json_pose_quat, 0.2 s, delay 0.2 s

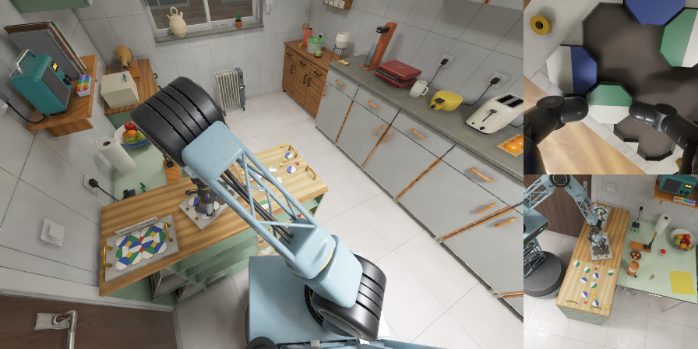R 503 432 34, 0 0 -100, 100 2 0, 43, tips 0 -36 158, 30 108 169, 0 30 160, -30 109 169. Base. Camera 15 201 908, 62 -3 -79, -4 -100 0
{"arm": {"position": [0.503, 0.432, 0.034], "rotation": [0.002, -0.701, -0.713, -0.001], "gripper": 0.043, "thumb": [0.000, -0.036, 0.158], "index": [0.030, 0.108, 0.169], "middle": [0.000, 0.030, 0.160], "ring": [-0.030, 0.109, 0.169]}, "base": [0.000, 0.000, 0.000]}

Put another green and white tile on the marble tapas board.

{"arm": {"position": [0.501, 0.430, 0.030], "gripper": 0.040, "thumb": [0.000, -0.035, 0.158], "index": [0.030, 0.109, 0.169], "middle": [0.000, 0.028, 0.159]}}
